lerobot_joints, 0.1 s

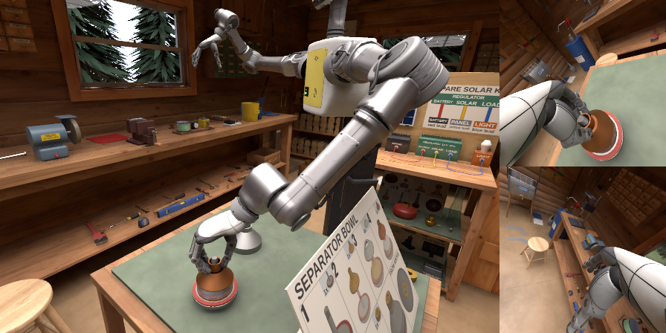R joints 62 74 -20 109 -105 99 -139, 565 -299 569, 1 0 -100, 100 0 1, 104, tips 9 -10 133, 25 112 135, 7 113 135, -11 113 131. L joints 28 85 -76 81 -40 4 135, 534 578 110, 2 -1 -100, -100 4 -2, 23, tips 15 -31 134, 26 -70 136, 7 -70 135, -11 -65 131. Torso joints 883. Base. Camera 521 1078 525, -12 -94 -33, -99 12 2
{"right_j1.pos": 62.5, "right_j2.pos": 73.6, "right_j3.pos": -20.1, "right_j4.pos": 108.7, "right_j5.pos": -105.4, "right_j6.pos": 99.2, "right_j7.pos": -139.1, "right_grip.pos": 100, "right_thumb_x.pos": 8.8, "right_thumb_y.pos": -10.0, "right_thumb_z.pos": 133.1, "right_index_x.pos": 24.9, "right_index_y.pos": 112.2, "right_index_z.pos": 134.9, "right_middle_x.pos": 6.5, "right_middle_y.pos": 112.7, "right_middle_z.pos": 135.3, "right_ring_x.pos": -11.4, "right_ring_y.pos": 113.1, "right_ring_z.pos": 131.4, "left_j1.pos": 27.8, "left_j2.pos": 85.1, "left_j3.pos": -76.1, "left_j4.pos": 80.7, "left_j5.pos": -40.1, "left_j6.pos": 3.7, "left_j7.pos": 134.5, "left_grip.pos": 22, "left_thumb_x.pos": 15.3, "left_thumb_y.pos": -30.7, "left_thumb_z.pos": 134.0, "left_index_x.pos": 26.0, "left_index_y.pos": -70.0, "left_index_z.pos": 135.6, "left_middle_x.pos": 6.6, "left_middle_y.pos": -69.8, "left_middle_z.pos": 135.3, "left_ring_x.pos": -10.9, "left_ring_y.pos": -65.4, "left_ring_z.pos": 130.8, "t1.pos": 883.4, "forward.pos": 0.0, "left.pos": 0.0, "turn_left.pos": 0.0}

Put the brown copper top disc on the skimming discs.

{"right_j1.pos": 62.5, "right_j2.pos": 73.6, "right_j3.pos": -20.1, "right_j4.pos": 108.7, "right_j5.pos": -105.4, "right_j6.pos": 99.2, "right_j7.pos": -139.0, "right_grip.pos": 100, "right_thumb_x.pos": 8.8, "right_thumb_y.pos": -9.9, "right_thumb_z.pos": 133.1, "right_index_x.pos": 24.9, "right_index_y.pos": 112.2, "right_index_z.pos": 134.9, "right_middle_x.pos": 6.5, "right_middle_y.pos": 112.7, "right_middle_z.pos": 135.4, "right_ring_x.pos": -11.4, "right_ring_y.pos": 113.0, "right_ring_z.pos": 131.4, "left_j1.pos": 26.8, "left_j2.pos": 84.3, "left_j3.pos": -75.1, "left_j4.pos": 80.0, "left_j5.pos": -39.9, "left_j6.pos": 3.7, "left_j7.pos": 133.8, "left_grip.pos": 8, "left_thumb_x.pos": 15.3, "left_thumb_y.pos": -50.6, "left_thumb_z.pos": 128.0, "left_index_x.pos": 23.1, "left_index_y.pos": -57.2, "left_index_z.pos": 131.4, "left_middle_x.pos": 6.5, "left_middle_y.pos": -64.3, "left_middle_z.pos": 133.2, "left_ring_x.pos": -10.8, "left_ring_y.pos": -65.4, "left_ring_z.pos": 130.8, "t1.pos": 883.5, "forward.pos": 0.0, "left.pos": 0.0, "turn_left.pos": 0.0}
